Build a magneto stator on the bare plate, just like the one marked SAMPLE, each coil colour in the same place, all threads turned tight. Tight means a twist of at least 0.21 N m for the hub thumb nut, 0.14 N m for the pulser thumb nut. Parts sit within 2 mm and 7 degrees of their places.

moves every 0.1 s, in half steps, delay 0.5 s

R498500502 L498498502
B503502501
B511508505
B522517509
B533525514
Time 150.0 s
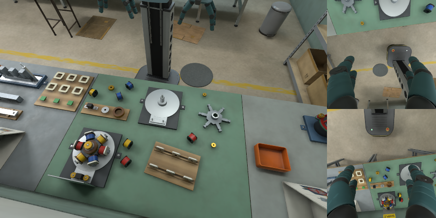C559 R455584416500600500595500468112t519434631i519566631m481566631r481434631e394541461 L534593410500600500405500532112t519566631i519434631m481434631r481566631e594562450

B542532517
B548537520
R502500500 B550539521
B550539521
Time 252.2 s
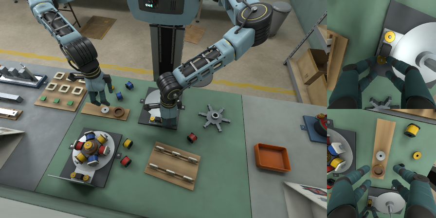C559 R440634347500600500501500600048t519468631i519532631m481532631r481468631e394567407 L505653330500600500489500599016t519516631i519483632m481484631r481516631e567569366

L500498502500504500500t500478489i500535479m500528480r500472481
L500498500500518500500i500534480m500524483r500476484
L501498496500534500500m500524484r500476484
L501498496500532500500i500534479
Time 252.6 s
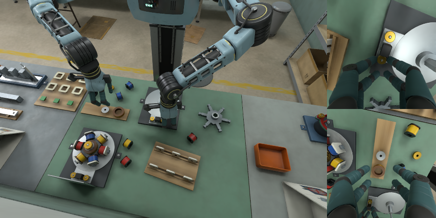C559 R440634347500600500501500600048t519468631i519532631m481532631r481468631e394567407 L505653330500600500489500599018t519517631i519483631m481490631r481512631e567569366

hold
hold
L500498502
hold
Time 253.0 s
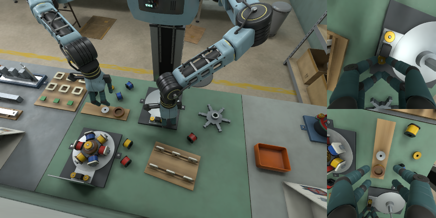C559 R440634347500600500501500600048t519468631i519532631m481532631r481468631e394567407 L505653330500600500494500600012t519515630i519486631m481496628r481506628e566570366

hold
L500498500500520502500
L499498496500538502500
L499498496500538502500
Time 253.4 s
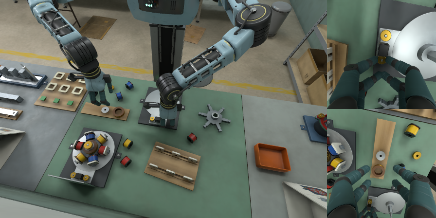C559 R440634347500600500501500600048t519468631i519532631m481532631r481468631e394567407 L505653329500600500506500600012t519515630i519486631m481496628r481506628e566570366

hold
hold
hold
hold
Lt499484493i500527486m500518489r500481489
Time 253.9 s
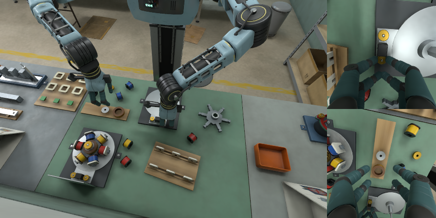C559 R440634347500600500501500600048t519468631i519532631m481532631r481468631e394567407 L505653329500600500517500598012t519515630i519486631m481496628r481506628e566571366

Lt500495498i500510496m500507497r500493497
Lt500501500i500499500m500499500r500501500
Lt500503500i500497500m500497500r500503500
Li500497500r500503500
hold
Lm500499500
Lt499499500i500499500m500492501r500506501
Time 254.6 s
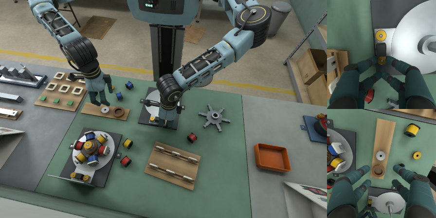C559 R440634347500600500501500600048t519468631i519532631m481532631r481468631e394567407 L504653329499600500524500597014t520516630i519485631m481495628r481506628e566571366

L502496502t499500501i500499500m500491502r500508502
L505482503t499501501i500499500m500491502r500508502
Re504502497 L511466504500498500500i500499500e508478500
L532454508500492500500
L560454512500486498500t500506500i500494500m500492501r500507501
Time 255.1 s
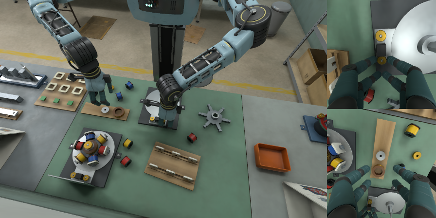C559 R440634347500600500501500600048t519468631i519532631m481532631r481468631e394567407 L504653329499600501524500597020t520518630i519482631m481492628r481510628e566571366

L589458516500478500500t500518501i500482500m500481501r500519501
L608468519500474500500t500525500i500475500m500474500r500526500
L619478521500470500500t500519500
L623486522502470500500e597488543
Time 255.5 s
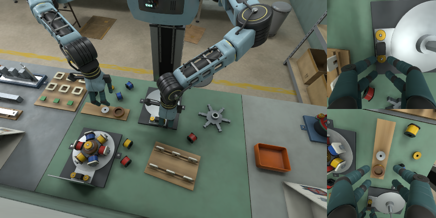C559 R440634347500600500501500600048t519468631i519532631m481532631r481468631e394567407 L505650329499600501524500597022t519519631i519481631m481483630r481518630e568568366

L623494524502470498500m500495500e592492549
L621500524502470498500r500502500e587494554
L621508522502470498500
L615514521502472500500
